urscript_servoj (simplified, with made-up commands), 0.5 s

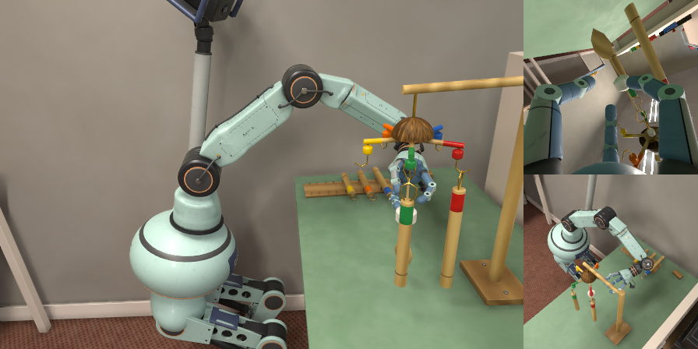R joints -3 35 77 -63 98 102, 500 -197 180, -33 -90 -29, 37 -41 84, 49, tips 0 -32 147, 28 16 146, -28 16 147. Torso joints 79. Base. Camera 213 -1007 641, -6 91 -42, 100 2 -9
servoj([-0.0488, 0.6118, 1.3426, -1.1061, 1.7101, 1.7752])
rq_move(167)
set_thumb([0.000, -0.032, 0.147])
set_index([0.028, 0.016, 0.146])
set_middle([-0.028, 0.016, 0.147])
set_torso([0.079])
set_base([0.000, 0.000, 0.0000])

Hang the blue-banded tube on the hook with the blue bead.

servoj([-0.1835, 0.5008, 1.4060, -0.8762, 1.5312, 1.7767])
rq_move(172)
set_thumb([0.000, -0.031, 0.146])
set_index([0.027, 0.015, 0.146])
set_middle([-0.027, 0.016, 0.146])
